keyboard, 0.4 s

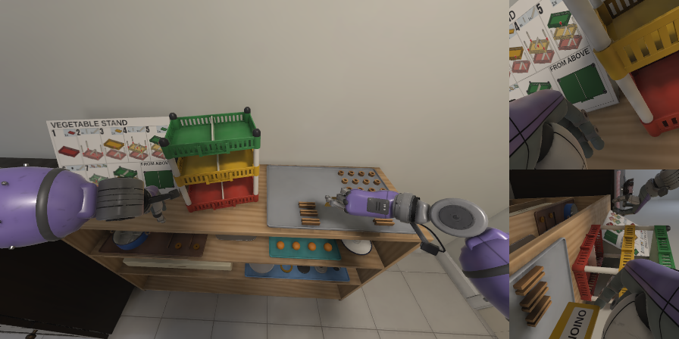R 260 402 321, -4 60 80, -100 -4 -2, 49, tips 15 3 124, 15 88 125, 6 44 63, -10 42 56. L -280 443 295, 0 100 0, 49 0 -87, 26, tips 15 -26 124, 23 -68 125, 6 -67 126, -10 -40 66. Base. Head 11 42. Camera 540, 0 67 74, 100 0 0

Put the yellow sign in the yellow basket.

R> a81 r14 w24 i2 q2 x15 L> x1
